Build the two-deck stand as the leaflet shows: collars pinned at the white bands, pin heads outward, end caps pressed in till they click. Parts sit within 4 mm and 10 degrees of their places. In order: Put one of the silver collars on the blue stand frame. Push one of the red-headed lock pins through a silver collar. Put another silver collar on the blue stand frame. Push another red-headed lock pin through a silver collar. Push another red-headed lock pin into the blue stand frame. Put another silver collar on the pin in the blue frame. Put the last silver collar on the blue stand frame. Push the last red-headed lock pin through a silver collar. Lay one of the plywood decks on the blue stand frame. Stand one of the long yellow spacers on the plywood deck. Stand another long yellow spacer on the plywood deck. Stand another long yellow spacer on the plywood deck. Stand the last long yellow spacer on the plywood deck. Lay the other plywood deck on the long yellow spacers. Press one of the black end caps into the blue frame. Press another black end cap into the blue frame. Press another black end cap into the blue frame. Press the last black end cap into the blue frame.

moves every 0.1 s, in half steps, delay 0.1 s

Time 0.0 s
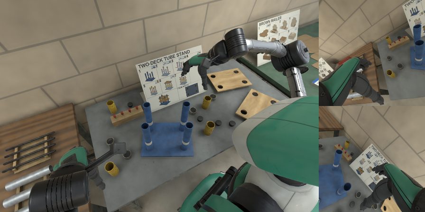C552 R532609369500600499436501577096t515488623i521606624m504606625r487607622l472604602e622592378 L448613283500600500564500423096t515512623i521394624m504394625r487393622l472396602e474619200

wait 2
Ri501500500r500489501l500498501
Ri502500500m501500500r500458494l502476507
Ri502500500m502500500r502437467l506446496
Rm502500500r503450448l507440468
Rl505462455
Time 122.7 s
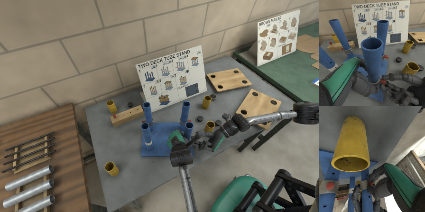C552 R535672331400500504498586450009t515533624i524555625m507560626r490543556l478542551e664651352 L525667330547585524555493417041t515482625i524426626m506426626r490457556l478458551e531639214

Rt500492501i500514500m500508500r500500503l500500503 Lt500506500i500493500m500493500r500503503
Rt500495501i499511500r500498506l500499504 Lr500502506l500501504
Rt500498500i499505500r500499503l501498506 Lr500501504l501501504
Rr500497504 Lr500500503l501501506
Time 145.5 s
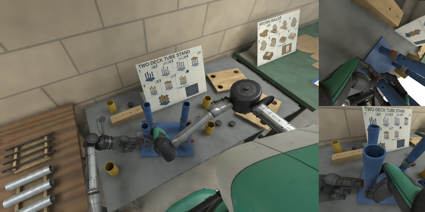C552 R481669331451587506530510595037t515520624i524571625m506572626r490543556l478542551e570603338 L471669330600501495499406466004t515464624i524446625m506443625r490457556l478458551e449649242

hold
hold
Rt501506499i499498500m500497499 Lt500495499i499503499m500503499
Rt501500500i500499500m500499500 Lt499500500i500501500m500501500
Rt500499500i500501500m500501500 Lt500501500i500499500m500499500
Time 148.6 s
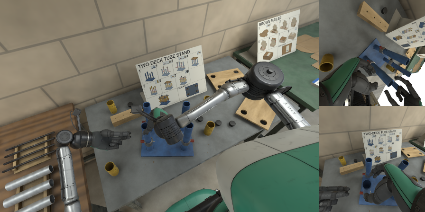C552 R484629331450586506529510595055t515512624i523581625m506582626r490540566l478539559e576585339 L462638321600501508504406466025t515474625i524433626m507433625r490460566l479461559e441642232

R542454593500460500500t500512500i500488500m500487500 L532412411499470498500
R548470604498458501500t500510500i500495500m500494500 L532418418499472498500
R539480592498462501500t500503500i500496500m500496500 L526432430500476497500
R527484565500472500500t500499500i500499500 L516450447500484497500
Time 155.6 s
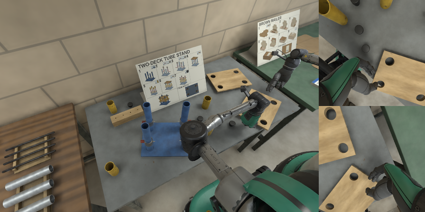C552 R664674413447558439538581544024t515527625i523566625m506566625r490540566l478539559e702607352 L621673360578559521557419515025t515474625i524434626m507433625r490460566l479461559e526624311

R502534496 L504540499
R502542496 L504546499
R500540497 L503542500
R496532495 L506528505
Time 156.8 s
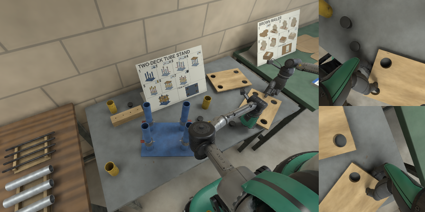C552 R661685408447560439539580545024t515527625i524567626m506565625r490540566l478539559e704609350 L626684365578559521557419515024t515474625i524433626m506435625r490460566l479461559e533628312

Rm501504501
Rt500504500m500502501 Lt500496500i500501500m500498501
Rt500506500m500501501 Lt500494500
Rt500506500m500501500 Lt500494500m500499501
Rt500506500 Lt500495499m500499500
Rt500506500m500501500 Lt500495500
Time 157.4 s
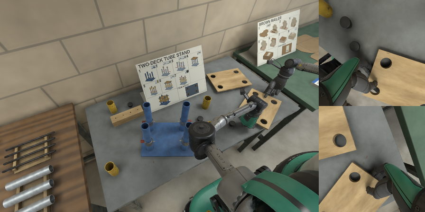C552 R661686408447560439539580545019t515532625i524567626m506565625r490540566l478539559e704609350 L626684365578559521557419515019t515468625i524433626m506435625r490460566l479461559e534628312

Rt500506500 Lt500496500
Rt500506500 Lt500497500
Rt500502499i500498500m500500501 Lt500496500
Rt500506497i500496499m500498499r500500498 Lt500496500
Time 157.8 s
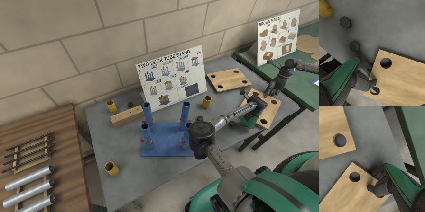C552 R661685408447560439539580545013t515538625i524567626m506565625r490540566l478539559e704609350 L626684365578559521557419515014t515463624i524433626m506435625r490460566l479461559e533628312

Rt501510496i499494498m500495498r500500497l501501498 Lt500499500i500502500
R499500498t501511496i499494498r500500497l501501497 Lt500497498i500504499m500501500
Rr500500497 Lt501493497i499507498m500503499r500500497l500500498
Rr500500497l501500498 Lt501490496i499507498m500505499
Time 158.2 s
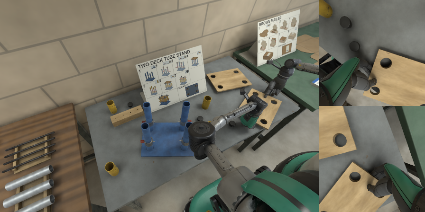C552 R661686408447559439539581545010t515539624i523565625m506563625r490540563l479540557e704609350 L626684365578559521557419515012t515462624i524434626m506436625r490460566l479461559e533628312

Rr500500497l500500498 Lr500500497l501500497
Rr500500497l500500498 Lr500500497
Lr500500497l501500498
Rr500501497l500501498 Lr500500497l500500498
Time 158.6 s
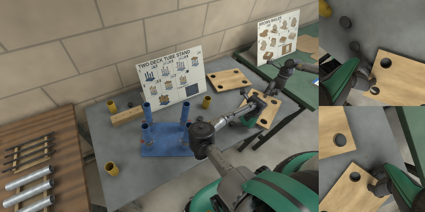C552 R661686408447559439539581544010t515539624i523565625m506563625r490540560l479540554e704609350 L626684365578558521556419515009t515461623i524436625m506437625r490460562l479461556e533628312

R500496500 L500496500m500504498r500500497l500500498
R500478500 L500476500
R499454498502502499500m500495498r500501498l500501498 L498452501500502500500r500499497l500499498
R493430490502506499500 L486432501500506500500
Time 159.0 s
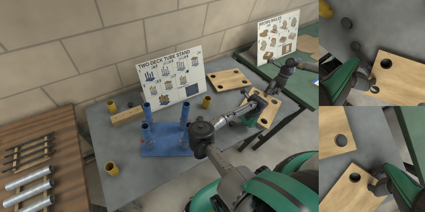C552 R661683408447559439539581544010t515540624i523564625m506564625r490541558l479541552e704609350 L626681366578558521556419515008t515460623i523437625m506436625r490460559l479461554e533628313

R486416481500512500500 L469418498500512500500
R474416464499522498500r499501499 L442416498500522500500r499499499l500499499e453458492
R462422451499530498500 L420420498500530500500e442458485
R455426444500532500500 L411424500500534500500e442462480
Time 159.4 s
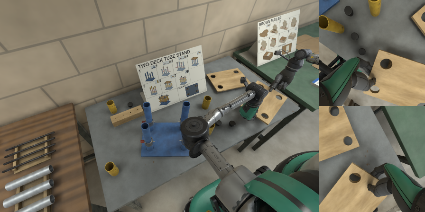C552 R658668404442559445544580540010t515540624i523564625m507564625r490542556l478541551e710604344 L619666365580558514558419510008t515460623i523437625m506436625r490459557l479459552e526621312

R452426441500532500500 L411426500498536501500i500503499m500506497r500498499l500499499
R452426441498534501500 L412424501500536500500
R451426439498534501500 L414424503499536498500
R448426439498534501500t503508497i500497500m499493497r500501500 L416424504499536498500
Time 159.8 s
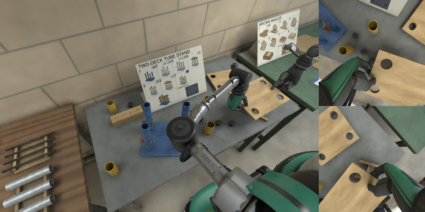C552 R647651393429560462553580528010t515540624i523564625m507564625r490542556l478542551e717601335 L600650365581559494558419494008t514459623i524437625m507436625r490457556l478458551e515613308

R446426438497534500500 L417424505500534500500
R443426438499532498500 L420424506500534500500m499506498
R443428438500532500500 L423426506498536501500
R442430440498532501500 L427428505498534501500t502494498e497444500
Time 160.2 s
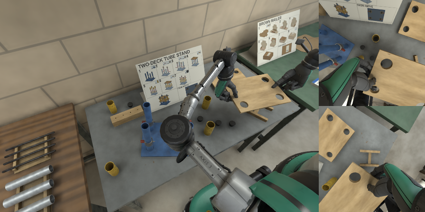C552 R632633379422560484559580512010t515539624i524565625m506564625r490543556l478542551e720599331 L580632365576558470554419478008t515459623i524437625m506436625r490457556l478458551e510606306

R445434444498530501500 L436432504500530500500e499436498
R455448454500524500500 L449446505501524502500e501446494
R468462469500516500500 L465462503501518502500e503458498
R484480484497508500500 L481480501e502476499
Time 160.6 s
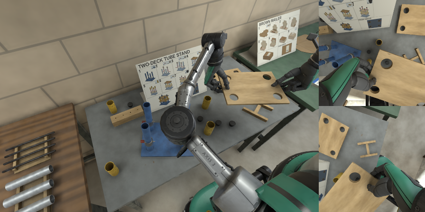C552 R622622369420560499560580501010t515539624i524565625m506564625r490543556l478542551e717597335 L568620366568558456549419468008t515460623i524437625m506437625r490457556l478458551e510594305

hold
hold
hold
hold
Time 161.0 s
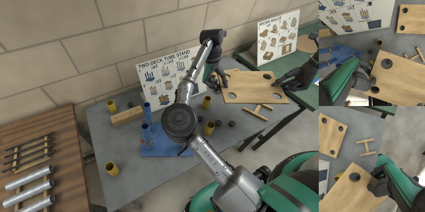C552 R619619367420559502559580498010t515539624i524565625m506563625r490543556l478542551e716597337 L566618366567558453548419466008t515460623i524437625m506437625r490457556l478458551e510591305

B500504500
B500513500
B500523501
B500532501
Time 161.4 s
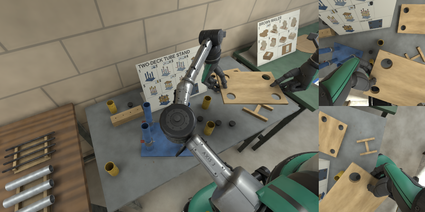C552 R618620367419559501559581498010t515539624i524565625m506564625r490543556l478542551e713597336 L565618366566559453548419467008t515460623i524437625m506437625r490457556l478458551e508592304

B500540501
B500547501
B500553502
B501558502
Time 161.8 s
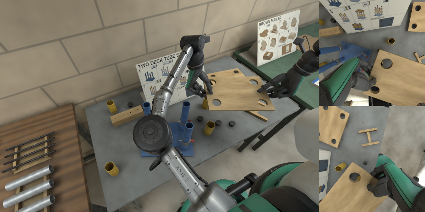C552 R599619358419559501559581498010t515539624i524565625m506564625r490543556l478542551e698597330 L545618357567558454548419467008t515460623i524437625m506437625r490457556l478458551e493591297

B501561502
B500564502
B500565502
B500564502
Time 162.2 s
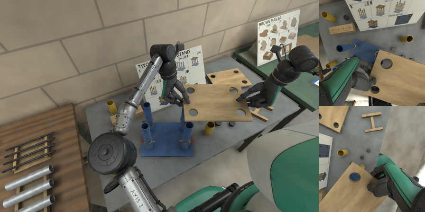C552 R577620348419559500559581499010t515539624i524565625m506563625r490543556l478542551e673597319 L523618347567558454548419467008t515460623i524437625m506437625r490457556l478458551e468592285

B500561502
Lm500506497 B500557501
B501552501
B500546501
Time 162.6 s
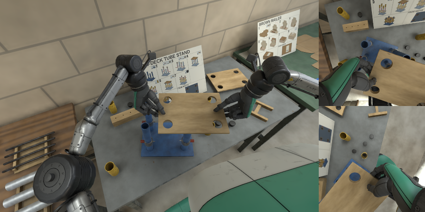C552 R550619335420559500559580499010t515539624i524565625m506563625r490543556l478542551e649597308 L496618333567558455548419467008t515460623i524437625m506437624r490457556l478458551e444592272

B500539501
B500531501
B500522501
B500512501
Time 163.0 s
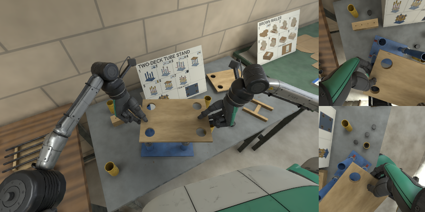C552 R535619328420560500560580499010t515539624i524565625m506563625r490543556l478542551e633597301 L481618326568558455548419467008t515460623i524437625m507437624r490457556l478458551e428592265

Rt502508498i499496499m500493497
hold
hold
hold
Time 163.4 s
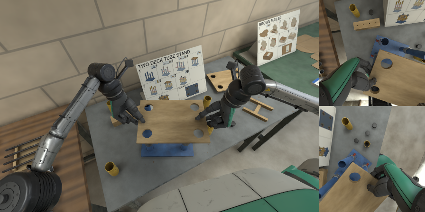C552 R534620328419559500559581499010t515538624i523564625m506563625r490543556l478542551e630597299 L480618325567558455549419468008t515460623i524437625m507437624r490457556l478458551e425592263

hold
hold
hold
hold
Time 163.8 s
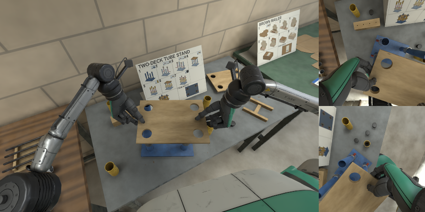C552 R533619327419559500559581499010t515538624i523564625m506563625r490543556l478542551e630597299 L479618325568558455548419467008t515460623i524437625m507437624r490457556l478458551e425592263

R495498523497500500500 L494500522497500500500
R488498545496500498500 L487502544494500499500
R484500561493498497500 L486504559494500499500e557480535
R483500566493498497500 L485504565494498499500e574476541
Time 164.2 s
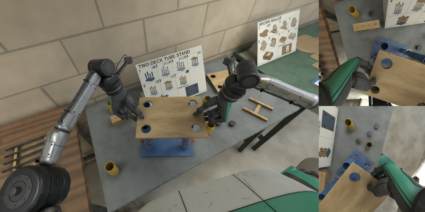C552 R532619334420560498560580498010t515538624i523564625m506563625r490543556l478542551e628597302 L478618331568556453548417470008t515460623i524437625m507437624r490457556l478458551e430591266

R488506558495500496500 L485508555496498501500e578486540
R492526533 L492528530e545506524
R497540510 L497542510e506518508
R499542498500500500500 L498544501e490522500
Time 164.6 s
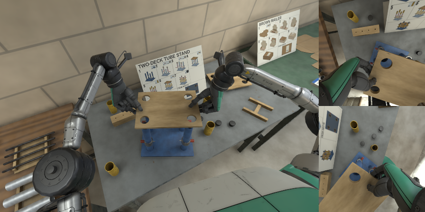C552 R530622344420560495561579495010t515538624i523564625m506563625r490543556l478542551e622598309 L476621341569554452547416473008t515460623i524437625m507437624r490457556l478458551e444589274

R500532497 L499532498t501495499i500502500e489516498
R502518499 L500518500e493508497
hold
hold
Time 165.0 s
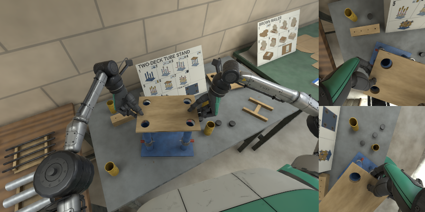C552 R530629344420560495560580495010t515539624i523564625m506563625r490543556l478542551e623599308 L476629342569555452547416473008t515460624i524436625m507437624r490457556l478458551e442592274

hold
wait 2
R499498498 L499498498
R499496498
hold
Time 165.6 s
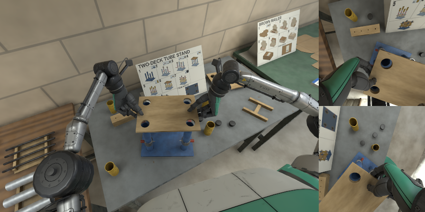C552 R530629344420560495560580495010t515539624i523564625m506563625r490543556l478542551e623599308 L476629341569555452548416473008t515460624i524436625m507437624r490457556l478458551e442592274

L499498498
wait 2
R499504498 L500500500
R498510497498502501500 L497502500498502504500
R499508498 L497504500
